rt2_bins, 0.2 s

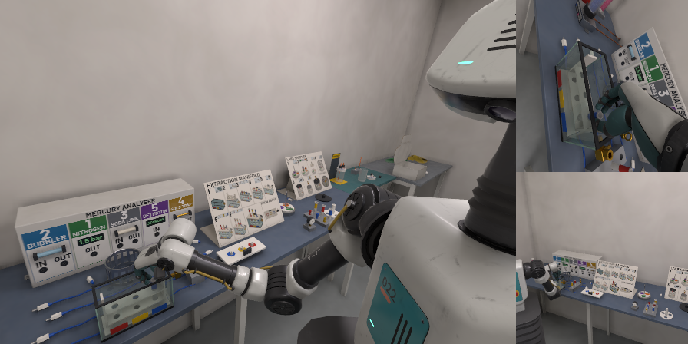R 535 -386 106, -1 -23 -97, 100 -5 0, 18, tips 15 30 124, 24 63 126, 6 63 126, -10 39 65, -22 39 59. Base. Camera 247 202 685, -2 -95 -33, -100 0 7

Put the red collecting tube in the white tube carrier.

0 127 122 150 131 127 124 188 128 125 128 128 131 128 128 132 128 128 129 129 128 128 128 128 128 128
